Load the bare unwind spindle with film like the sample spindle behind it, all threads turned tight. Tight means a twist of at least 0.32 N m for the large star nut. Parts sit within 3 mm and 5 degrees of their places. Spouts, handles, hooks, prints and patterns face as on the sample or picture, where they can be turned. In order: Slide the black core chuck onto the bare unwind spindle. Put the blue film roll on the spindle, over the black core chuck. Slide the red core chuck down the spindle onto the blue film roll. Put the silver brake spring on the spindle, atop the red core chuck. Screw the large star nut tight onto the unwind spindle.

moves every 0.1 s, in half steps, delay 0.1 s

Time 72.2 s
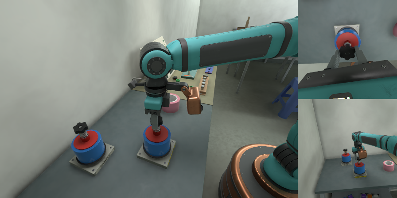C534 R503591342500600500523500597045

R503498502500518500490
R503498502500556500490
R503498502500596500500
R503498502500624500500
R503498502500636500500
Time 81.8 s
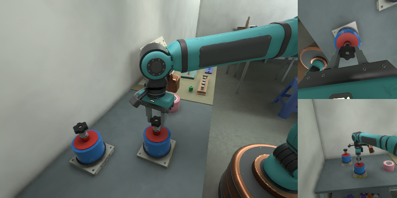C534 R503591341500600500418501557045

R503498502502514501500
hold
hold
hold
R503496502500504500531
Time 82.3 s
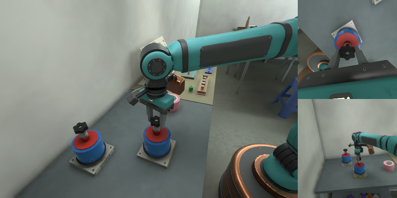C534 R503591341500600500425500566045

hold
R503498502
hold
R502492501
R502478501
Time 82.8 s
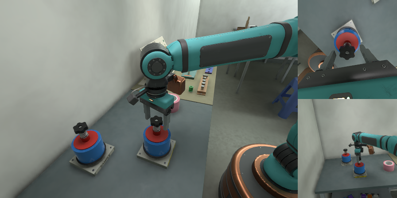C534 R503591342500600500426500567076

R502456501
R504430501
R504414501
R504412501
R503424499
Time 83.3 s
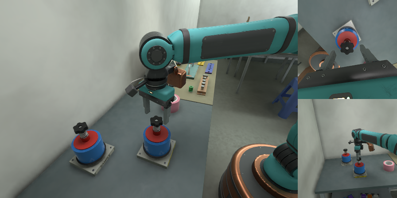C534 R503580342500600500426500567076

R503444499
R503464499
hold
R502490501
hold
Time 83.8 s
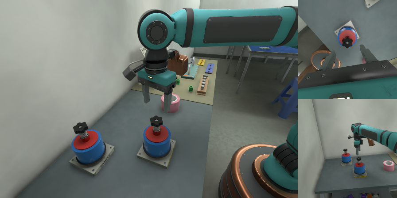C534 R503572342500600500426500567076

hold
hold
hold
hold
hold
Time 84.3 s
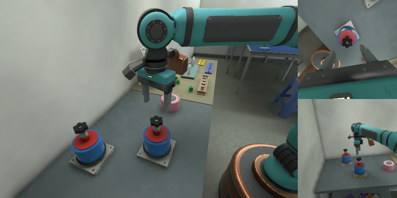C534 R503571342500600500426500567076

hold
hold
hold
hold
hold
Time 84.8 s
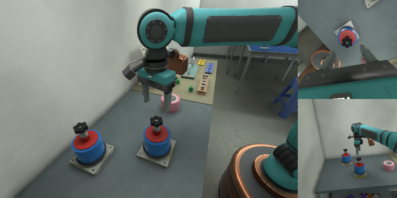C534 R503571342500600500426500567076

done
